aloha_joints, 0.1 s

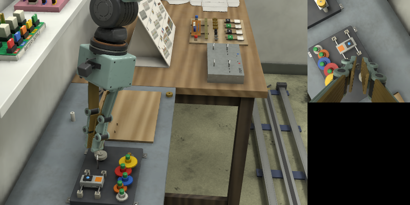R joints 3 32 111 26 31 -77, 782 38 111, 16 21 -96, 79 -61 0, 12. Torso joints 28. Base. Camera 542 870 759, 9 -84 -53, -99 -10 0
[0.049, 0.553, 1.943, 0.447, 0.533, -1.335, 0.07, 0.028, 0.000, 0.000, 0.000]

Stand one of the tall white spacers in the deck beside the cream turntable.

[0.049, 0.557, 1.945, 0.450, 0.528, -1.339, 0.00, 0.028, 0.000, 0.000, 0.000]
